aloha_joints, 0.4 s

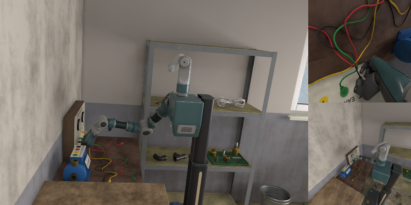R joints 27 31 -22 88 25 -70 -106, 651 -295 79, 74 -51 -43, -1 64 -77, 7, tips 18 31 107, 18 64 108, 7 44 74, -10 40 65, -22 39 59. Torso joints 746. Base. Camera 414 1512 851, -13 -96 -24, -99 11 8
[0.478, 0.544, -0.376, 1.537, 0.440, -1.216, -1.852, 0.08, 0.018, 0.031, 0.107, 0.018, 0.064, 0.108, 0.007, 0.044, 0.074, -0.010, 0.040, 0.065, -0.022, 0.039, 0.059, 0.746, 0.000, 0.000, 0.000]

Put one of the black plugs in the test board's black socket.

[0.478, 0.545, -0.375, 1.536, 0.442, -1.215, -1.853, 0.00, 0.018, 0.035, 0.107, 0.018, 0.055, 0.108, 0.007, 0.044, 0.074, -0.010, 0.040, 0.065, -0.021, 0.040, 0.058, 0.746, 0.000, 0.000, 0.000]
